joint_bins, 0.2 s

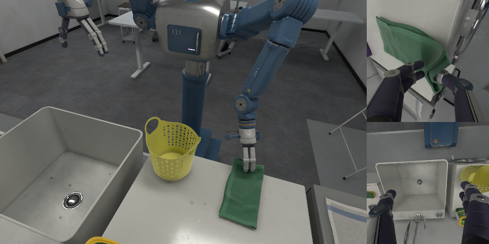R joints 161 0 84 0 -76 -90, 547 -225 392, 0 0 -100, 0 100 0, 126, tips 0 -75 146, 12 74 147, -12 74 147. L joints 128 28 117 -148 -33 126, 549 386 38, 49 27 -83, -85 -5 -52, 14, tips 0 16 146, 12 -16 147, -12 -14 147. Torso joints 774. Camera 1067 277 650, -72 -21 -66, -31 95 4

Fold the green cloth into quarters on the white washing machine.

128 128 128 128 128 128 255 128 128 128 128 128 128 128 128 128 128 129 129 127 127 128 8 128 126 128 128 130 128 128 131 128 128
